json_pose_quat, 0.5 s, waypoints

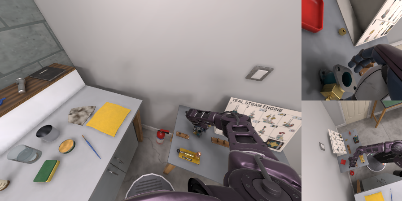R 394 -430 53, -26 3 -97, -8 -100 0, 58, tips 13 4 104, 20 75 105, 5 74 105, -8 34 56, -18 33 51. Base. Camera 129 -17 768, 65 -11 -75, -17 -99 0
{"arm": {"position": [0.394, -0.430, 0.053], "rotation": [0.008, -0.990, 0.042, 0.131], "gripper": 0.058, "thumb": [0.013, 0.004, 0.104], "index": [0.020, 0.075, 0.105], "middle": [0.005, 0.074, 0.105], "ring": [-0.008, 0.034, 0.056], "little": [-0.018, 0.033, 0.051]}, "base": [0.000, 0.000, 0.000]}

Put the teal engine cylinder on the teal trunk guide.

{"arm": {"position": [0.393, -0.431, 0.040], "rotation": [0.007, -0.990, 0.041, 0.131], "gripper": 0.056, "thumb": [0.013, 0.008, 0.104], "index": [0.020, 0.072, 0.105], "middle": [0.005, 0.072, 0.105]}}
